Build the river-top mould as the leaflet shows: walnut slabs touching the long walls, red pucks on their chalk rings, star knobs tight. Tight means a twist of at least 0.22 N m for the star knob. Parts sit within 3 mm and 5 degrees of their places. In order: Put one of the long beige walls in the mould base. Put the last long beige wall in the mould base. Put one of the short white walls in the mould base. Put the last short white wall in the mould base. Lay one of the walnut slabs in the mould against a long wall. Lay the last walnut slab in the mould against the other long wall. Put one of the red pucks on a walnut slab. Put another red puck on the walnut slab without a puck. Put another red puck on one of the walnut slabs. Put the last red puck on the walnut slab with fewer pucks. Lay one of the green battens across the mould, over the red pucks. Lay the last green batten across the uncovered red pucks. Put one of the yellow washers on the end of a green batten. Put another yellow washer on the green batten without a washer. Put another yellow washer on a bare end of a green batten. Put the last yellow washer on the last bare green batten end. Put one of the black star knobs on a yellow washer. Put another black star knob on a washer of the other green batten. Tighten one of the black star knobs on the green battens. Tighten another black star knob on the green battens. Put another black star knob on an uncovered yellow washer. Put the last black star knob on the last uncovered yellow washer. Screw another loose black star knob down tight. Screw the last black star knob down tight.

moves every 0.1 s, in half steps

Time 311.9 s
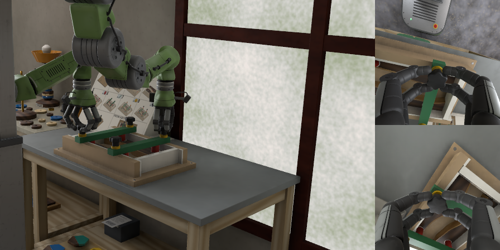C514 R482616666500600500484500401015t518484629i518515629m482515629r482485629e457555592 L413617657499600500416499554018t518516629i518482629m482486629r482512629e361574604

R501494497502540499500 L498498496500542500500
R501494497500540500500 L496498495502540499500
R501496497500542500500 L496498495502540499500
R501496497500542500500 L496498495500542500500
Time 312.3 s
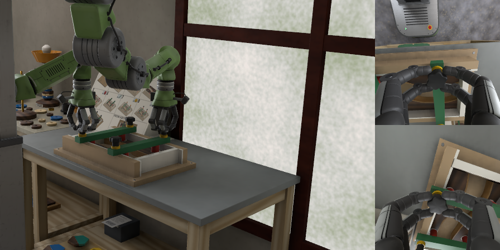C514 R482616666499600500456499410015t518484629i518515629m482515629r482485629e457555592 L413617657500600501435499576018t518516629i518482629m482486629r482512629e361573603

R501494497501542497500 L496498495500542500500
R501494497501546497500 L496498495500546500500
R501496497500574500500 L496498495500574500500
R501496497500604500500 L496498495500604500500
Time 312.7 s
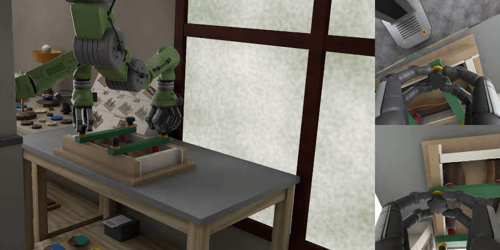C514 R482616666500600500422500438015t518484629i518515629m482515629r482485629e457556592 L413617657500600500474500597018t518516629i518482629m482486629r482512629e361572603

R501496497500622500500 L496498495502622499500
R501496497502626499500m500489494r500510495 L494498496502626499500
R501496497500626500500 L495498498500626500500
R501496497500626500500 L495498498500626500500
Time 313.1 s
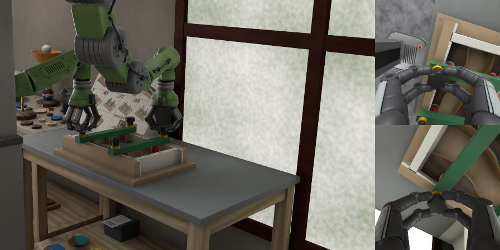C514 R483616666500600500402500521015t518484629i518515629m482515629r482485629e457558592 L413617657500600500558500581017t518516630i518482629m482486629r482512629e360570603

R501496497500626500500 L493498499500626500500
R499496498500626500500 L494498500502626499500
R499496498500626500500 L494498500502626499500
R499496498500626500500 L494498500500626500500
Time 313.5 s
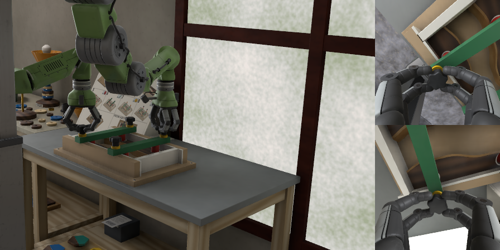C514 R483616666500600500455500589015t518484629i518515629m482515629r482485629e457559592 L413617657500600501600500506018t518516630i518483629m482487629r482513629e359567602

R499496498500624500500 L496498502500624500500
R499496498500626500500 L496498502500624500500
R499496498500626500500 L496498502500626500500
R499496498500620500500 L496498502500622500500
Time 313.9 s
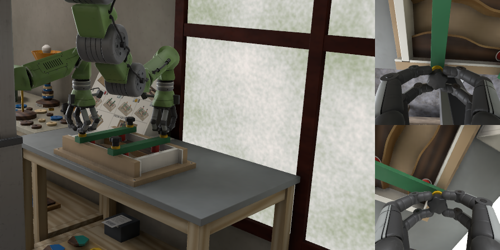C514 R483616665500600500540500592015t518484629i518515629m482515629r482485629e457560593 L413617657500600500568500427018t518516630i518483629m482487629r482513629e359564602

R499496498500592500500 L498498501500592500500
R499496498502560499500 L498498501500558500500
R499496498502528499500 L498498501500528500500
hold
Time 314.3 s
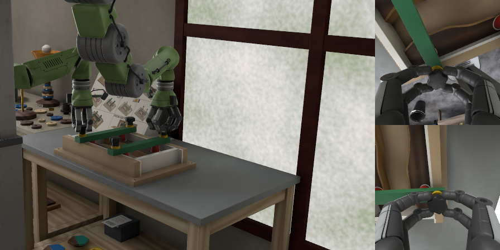C514 R483616665500600500570500571015t518484629i518515629m482515629r482485629e457560593 L413617657500600500537500407018t518516630i518483629m482487629r482513629e359562602

hold
R499496498500498500500t500505497i500492496m500492495r500508496 L498498501500496500500t500494497i500508496m500509495r500491495
R499496498500494500500t500502499i500497499m500497499r500503499 L498498501500492500500t500498499i500503499m500503499r500497499
R499496498500492500500t500499500i500501500m500501500r500499500 L498498501500492500500t500501500i500499500m500499500r500501500
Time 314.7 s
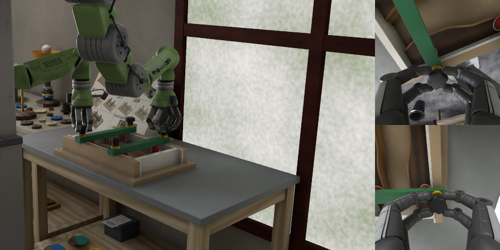C514 R483616666500600500569500573016t518484630i518516629m482515629r482484629e457560593 L413617657500600499539499408019t518517630i518482629m482486630r482514630e359562602

R499496498500490500500t500499500i500501500r500499500 L498498501502490499500t500501500
R499496498500484500500t500498500i500502500m500502500r500499500 L500498500502484499500t500501500i500498500m500499500r500501500
R499498498500472500500t500498500i500502500m500503500r500498500 L500500500500470500500t500501500i500498500m500498500r500502500
R499498498500436500500t500496500i500503500m500504500r500497500 L500500500500434500500t500503500i500496500m500496500r500504500
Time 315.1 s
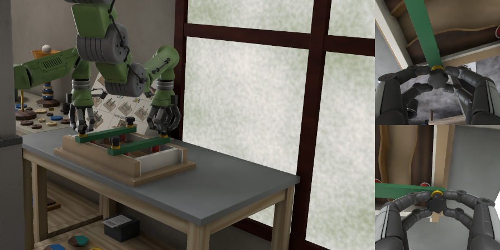C514 R482616666501600500556500583021t518481630i518518630m482518630r482482630e457560593 L413617657500600500553500415024t518520630i518480629m482484630r482515630e359562602

R501500497500400500500t500497499r500497499 L500500500500396500500t500503500m500496500
R501500497500378500500 L502498499500376500500t500503500i500499500r500504500
R499500498500374500500t500499500i500502500r500498500 L500498500500372500500i500502500m500499500
R498500496498374501500t500500501r500499501 L499498498500374500500t500500499r500501499
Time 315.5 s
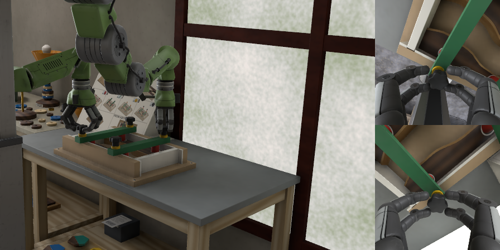C514 R483616666500600500476500597027t518478629i518521630m482521630r482479629e457559592 L413617657501600500599499483028t518523630i518479629m482481630r482520630e359565602

R499498498498374501500i500501501m500501501 L499500498500374500500
R499498498500374500500r500499501 L499500498500374500500t500499500
R499498498500374500500 L499500498500374500500t500499500r500499500
R498498496500374500500 L499498498500374500500
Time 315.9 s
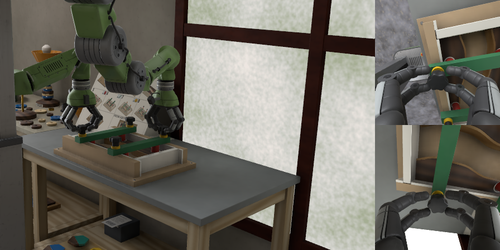C514 R483616665500600500409500542027t518478630i518521631m482521631r482478630e457558592 L413617657500600501575499566026t518522629i518480629m482481630r482520629e360568602

R499498498500374500500 L499498498500374500500
R499500498500374500500 L499498498500374500500r500499500
R499498498500374500500i500501500 L499500498500374500500r500498500
R498498496500374500500 L499500498500374500500m500501499
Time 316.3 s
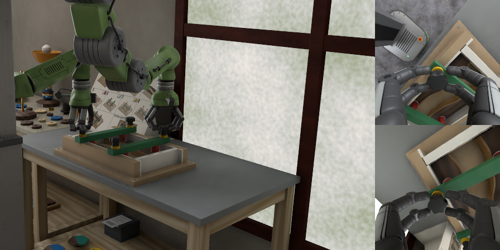C514 R483616665500600500410500456027t518478630i518522631m482521631r482478630e458557593 L413617657500600501496499600026t518522629i518480629m482480630r482519629e360571603

R499498498500374500500 L499500498500374500500
R499498498499374498500 L499498498499376498500
R499498498502374499500 L499498498500376500500
R499498498500374500500 L499500498500374500500
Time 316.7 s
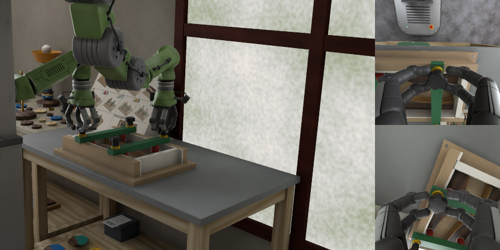C514 R483616665500600500478500403028t518478630i518522631m482521631r482478630e457555592 L413617657499600501420499560026t518522629i518480629m482480629r482518629e361574603

R499498498500374500500 L499500498500374500500m500502499
R499498498500374500500 L499500498499374498500
R499500498500374500500 L499498498500374500500m500502500r500501500
R499500498500374500500 L499498498500374500500
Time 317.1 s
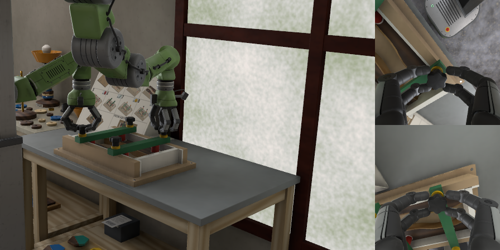C514 R483616666500600500562500421028t518478630i518522631m482521631r482478630e457553593 L413617657499600500403499475026t518522629i518480629m482482629r482518629e361576604

R499498498500374500500 L499498498500374500500
R501498497500374500500 L499500498500374500500
R499498498500380500500 L499500498500380500500m500499500
R499498498500410500500 L499500498500412500500
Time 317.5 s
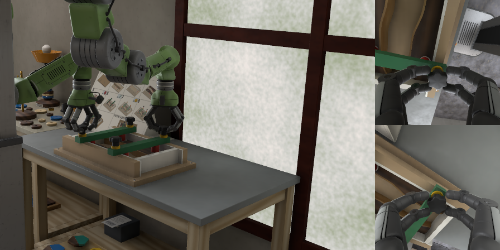C514 R483616666500600500600500495028t518478630i518522631m482521631r482478630e457551593 L413617657499600500455499411026t518522629i518480629m482482629r482518629e362577604

R499498498500448500500t501502501i500497500m500497500r500502501 L499498498500448500500t500497501i500501501m500501501r500499501
Rt501508501i500491500m500492500r500508501 Lt500491501i500507501m500503501r500496501
R499498498500498500500t500502500i500496500m500497500r500504500 L499498498500498500500t500489501i500509501m500504501
R499498498500506500500t500502498i500495497m500495497r500505497 L499500498502506499500t500501500i500499500m500504500r500496500
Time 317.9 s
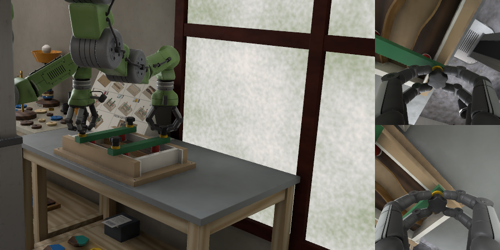C514 R483616666500600500600500508019t518482631i518517631m482517631r482482631e457550593 L413617657500600499467499406019t518517632i518482632m482483631r482516631e362577605

R499498498500508500500t500505496i500492494m500491494r500509494 L499500498502508499500t500499498i500503498m500503499r500497499
R499498498502514499500t500509495i500487492m500486492r500513492 L499502498500514500500t500495495i500510494m500508495r500492495
R499496498502524499500i500488494r500512494 L499500498500526500500t500491495i500515492m500512493r500488493
R499496498502562499500m500489494 L499500498500562500500t500494497i500511495m500509496r500490495
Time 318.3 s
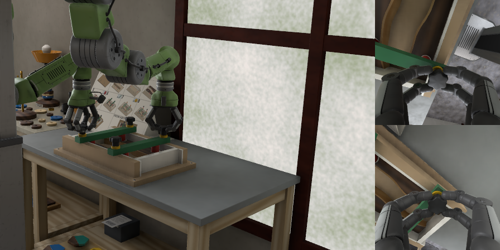C514 R483617665500600500600500494015t518484629i518515629m482515629r482485629e457551592 L413617657500600500454500411017t518517630i518484630m482486629r482515629e362577604

R499494498501600502500r500510495 L499498498500600500500r500491496
R499494498501620502500m500489494 L499498498500620500500t500494497m500508496
R499496498500624500500 L499498498500626500500t500493497i500512494m500510495r500489495
R499496498499626498500 L497498497500626500500t500492496i500514493m500511494r500488494
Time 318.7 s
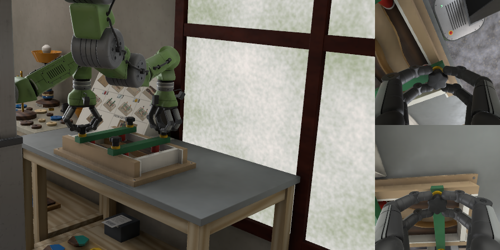C514 R482617665500600500563500422015t518484629i518515629m482515629r482485629e457553592 L413617657500600500403500475017t519516630i518484630m482486629r482514630e361576604

R499496498500628500500 L497498497500626500500t500491496i500515492m500512493r500487493
R501496497502626499500 L497498497500624500500
R501496497502626499500 L498498496500626500500
R501496497500626500500 L497498497502626499500
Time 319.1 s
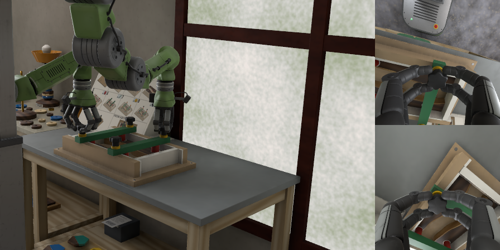C514 R482617665500600500479500402015t518484629i518515629m482515629r482485629e457555592 L413617657499600500419500559016t519515630i518483630m482486629r482514629e361574604

R501496497500626500500 L497498497502626499500
R501496497500626500500 L497498497502626499500
R501496497500626500500 L497498497500626500500
R501496497500626500500 L495498498500626500500
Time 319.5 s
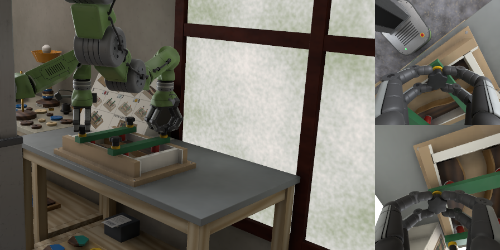C514 R482617666500600500411500455015t518484629i518515629m482515629r482485629e457557592 L413617657500600500495500600016t519515630i518484630m482486629r482514629e360572603

R501496497500626500500e503504503 L495498498502626499500e496480495
R501496497500626500500 L495500498502626499500
R501496497500626500500 L495500498502626499500
R501496497500626500500 L496498500500626500500
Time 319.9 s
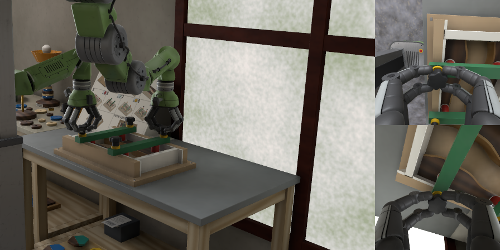C514 R482617666500600500409500541015t518484629i518515629m482515629r482485629e457558593 L413617657500600501574499567016t519516630i518484630m482486629r482514629e360569602

R501496497500626500500 L496498500500624500500
R501496497500626500500 L496498500500624500500
R501496497500626500500 L496498500502626499500
R499496498500626500500 L496500502499628498500
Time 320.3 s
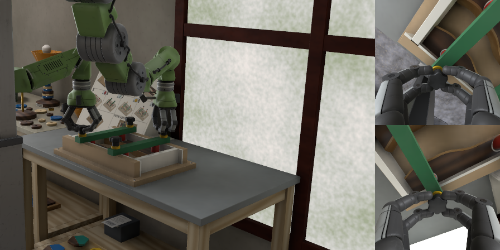C514 R483617666499600500474500596015t518484629i518515629m482515629r482485629e457559593 L413617657500600500599500485016t519516630i518484630m482486629r482514629e359566602

R499496498500626500500 L496498502500626500500
R499496498500626500500 L496498502500626500500
R499496498500620500500 L498500501500620500500
R499496498500592500500 L498498501500592500500
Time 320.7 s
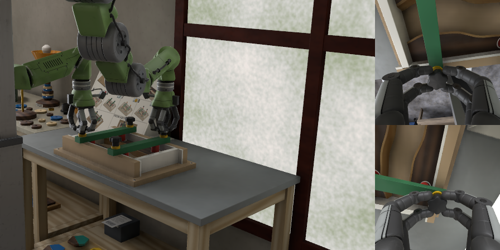C514 R483617666500600500555500583015t518484629i518515629m482515629r482485629e457560593 L413617657500600500553500416016t519516630i518484630m482486629r482514630e359563602

R499496498500560500500 L498498501500558500500
R499496498500528500500 L498498501500528500500
hold
hold
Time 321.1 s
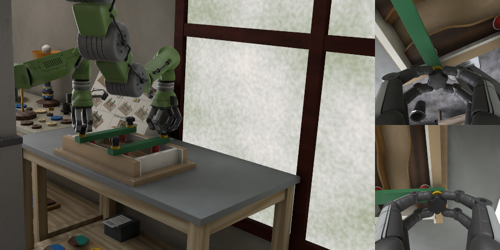C514 R483617666500600500570500572015t518484629i518515629m482515629r482485629e458560593 L413617657500600499537499407016t519516630i518484630m482486629r482514630e359562602

hold
R499496498502496499500t500503498i500494497m500494497r500505498 L498498501500496500500t500496498i500508497m500506497r500493497
R499496498500494500500t500499500i500499500m500499500r500501500 L498498501500492500500t500499500i500501500m500501500r500499500
R499496498500494500500i500501500m500501500r500499500 L498498501502490499500t500501500i500499500m500499500r500501500
R499496498500492500500t500499500i500501500m500502500r500499500 L499500498502490499500t500501500i500499500m500499500
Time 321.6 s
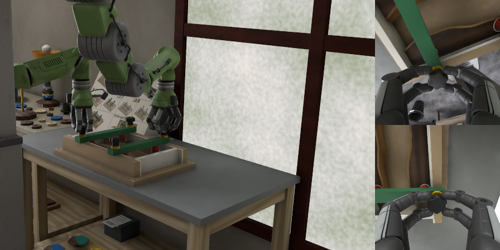C514 R483616666500600500568500574017t518483630i518516630m482516630r482484630e458560593 L413617657501600500540499408019t519518631i518483630m482485630r482516630e359562602

R499498498500484500500t500498499i500502499m500502499r500499499 L499500498500484500500t500501499i500498499m500498499r500501499
R499498498500470500500t500497499i500502499m500503499r500498499 L499500498500470500500t500502499i500497499m500497499r500502499
R499498498500436500500t500496500i500503499m500504500r500497499 L500500500500434500500t500504500i500495500m500494500r500506500
R498500496500400500500r500497499 L500498500500398500500t500504501i500495501m500494501r500507501
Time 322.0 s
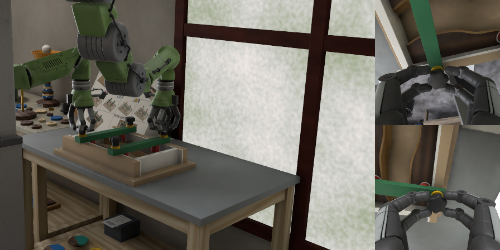C514 R483616666500600500548500588023t518480629i518519629m482519629r482481629e458560593 L413617657501600500561499421025t519521630i518480630m482482629r482518630e359563602

R498500496500380500500t500499500i500502500m500501500r500498500 L499498498500380500500i500498501m500497501r500506501
R499500498500374500500t500500501i500502501m500501501 L498500496500376500500t499500500m500499501r500503501
R501498497500374500500t500500501m500501501r500499501 L499500498500374500500t500499500r500500501
R500498496499374498500i500501501r500499501 L499498498500374500500r500499500
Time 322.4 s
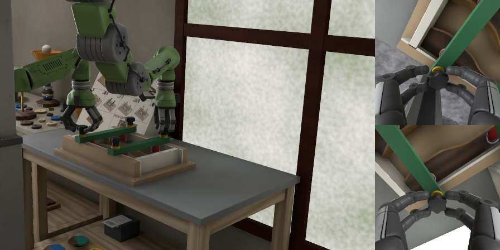C514 R483616666500600500464500593027t518478630i518521630m482521630r482479629e457559593 L413617657501600500600499495029t518523631i518478631m482478630r482524631e359566602

R498498496499374498500m500501501r500499501 L499498498500374500500
R499498498500374500500 L498500496500374500500
R499500498500376500500 L501498497500376500500r500499500
R499500498500376500500 L501498497500376500500
